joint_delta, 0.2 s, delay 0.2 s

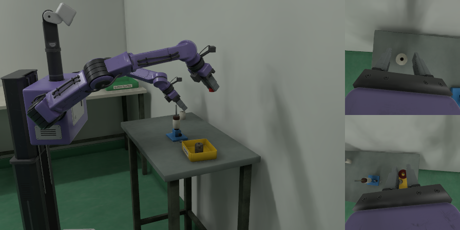R joints 128 17 52 49 123 67 -33, 728 -120 1154, 53 38 -76, 58 -81 1, 23. L joints 119 68 53 101 50 64 40, 617 409 916, 59 16 -79, 27 -96 0, 58. Torso joints 677. Base. Camera 567 -1525 1485, -1 95 -30, 100 0 -2

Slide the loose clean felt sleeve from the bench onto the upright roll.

R500500500501500500500477 L456489489495473454556500 B500500500
